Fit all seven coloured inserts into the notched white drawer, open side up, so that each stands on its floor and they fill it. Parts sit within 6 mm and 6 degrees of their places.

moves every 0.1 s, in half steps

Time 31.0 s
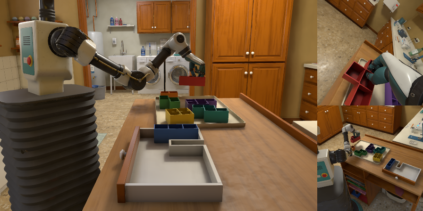C514 R551548582500600500599500484000t514540623i521551625m502550624r490540562l479538554e469544550

R496496500497574501500
R496494500500562500500
R496496500500546500500
R498496499500526500500
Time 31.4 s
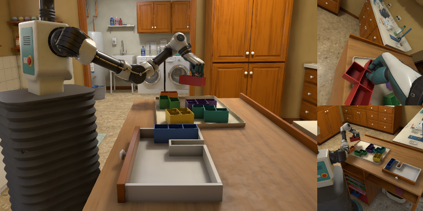C514 R551548582500600500585500447000t514540623i521551625m502550624r490540562l479538554e469537557

hold
hold
hold
B500500498
B499500492
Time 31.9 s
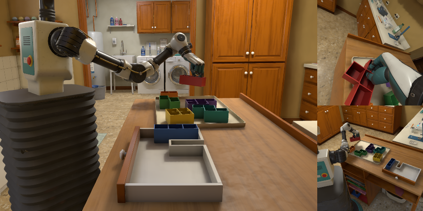C514 R551548582500600500584500446000t514540623i521551625m502550624r490540562l479538554e469536558

B498499483
B496498473
B495498463
B494498454
